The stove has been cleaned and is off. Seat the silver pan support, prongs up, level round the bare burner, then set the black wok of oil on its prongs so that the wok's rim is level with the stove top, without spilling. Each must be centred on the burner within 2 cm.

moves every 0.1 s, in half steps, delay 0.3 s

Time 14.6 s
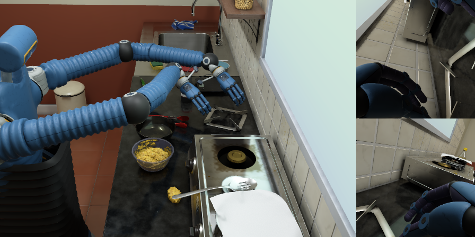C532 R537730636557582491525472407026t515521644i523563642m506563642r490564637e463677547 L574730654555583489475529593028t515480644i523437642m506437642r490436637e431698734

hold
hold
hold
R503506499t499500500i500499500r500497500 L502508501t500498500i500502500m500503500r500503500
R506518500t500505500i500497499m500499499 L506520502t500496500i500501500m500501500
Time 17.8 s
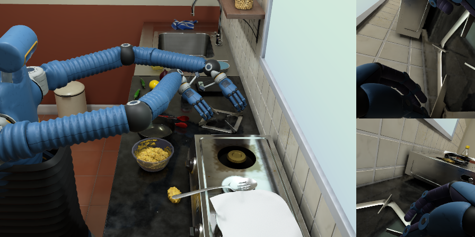C532 R539735637558581490524472407027t515520644i523563642m506563642r490563638e464685548 L576735654555583489475529593028t515481644i523438642m506437642r490437637e433702732

hold
R497496497
hold
R497494497
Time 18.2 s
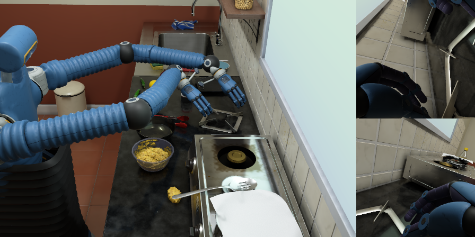C532 R538732637557581490524472407027t515520644i523563642m506563642r490563638e464683547 L576733654555583489475529593028t515481644i523438642m506437642r490437637e432700733

R492490493 L491490495500498500500
R485484489 L485484489
R477480480501498503500e499478485 L477476482
R470480475e498468482 L470476477502498501500
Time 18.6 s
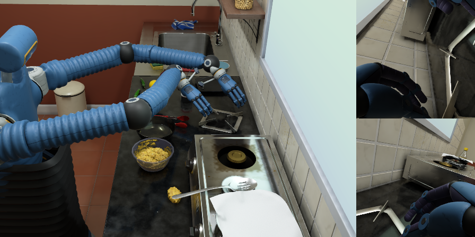C532 R538732636558581490524472407027t515520644i523563642m506563642r490563638e464683547 L575732653555583490475529592028t515481644i523438642m506437642r490437637e432700733

R472488476e497474484 L473486480
R478504484 L480502485
L490502492
hold
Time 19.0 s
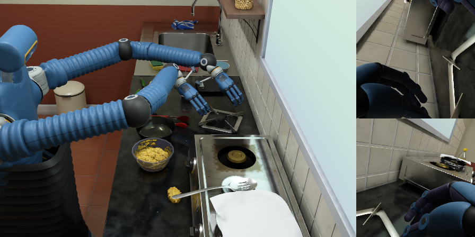C532 R533729632557582491526472407028t515520644i523563642m506563642r490563638e464676541 L570729650555583491473528592028t515481644i523438642m506437642r490437637e430696735

hold
R497494497
R497496497500498500500
R497496497
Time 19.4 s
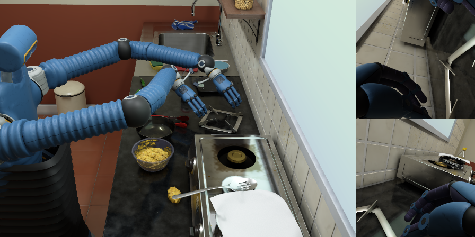C532 R532730631557582491526472407028t515520644i523563642m506563642r490563638e464676541 L569730649555583491473528592028t515481644i523438642m506437642r490437637e429696736

R499496497500500500500
hold
R498498499t500502500i500498500m500498500r500498500 Lt500498500i500501500m500502500r500502500
R500506500t500503500m500499499 L501506498i499500500m500501500
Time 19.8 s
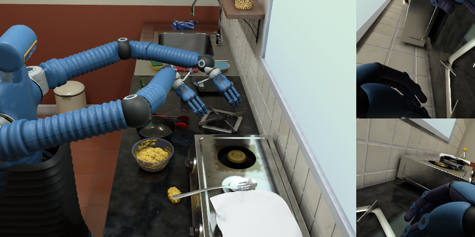C532 R532730631557582491526472408028t515520644i523563642m506563642r490563638e464676540 L569730649555583491473528592028t515481644i523438642m506437642r490437637e429696736

R502518501t500508500i500496499m500498499 L503518499t500492500i499503499m500502499
R506532502t500501500i500499500m500499500 L506532502497500501500t500498500i500502500m500501500
R509538503e504546518 L508538503t500495500i500502500m500502500e509530492
R509536503e508558515 L508536503t500502500i501500501m500500501e512526489
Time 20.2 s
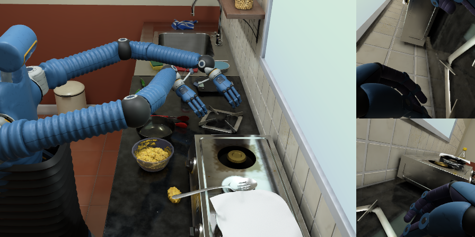C532 R532732632557582491526472408022t515524644i523560642m506561641r490561637e464677541 L570732649555583491473528592024t515477644i522438641m506439642r490439637e430697735

R506530502e505548516 L506528500e510524491
R504524501e502530518 L503524499
R502520501e501524515 L502518501
R500510500 L500510500
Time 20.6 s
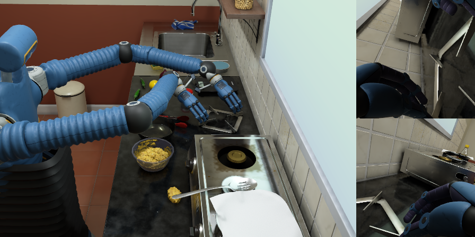C532 R535740633556582491526472408022t515523644i523560642m506561642r490561637e465685542 L572740650554583490473529592021t515476644i523440642m506439642r490439637e431702735

hold
Lt500501500
Rt499498500
hold
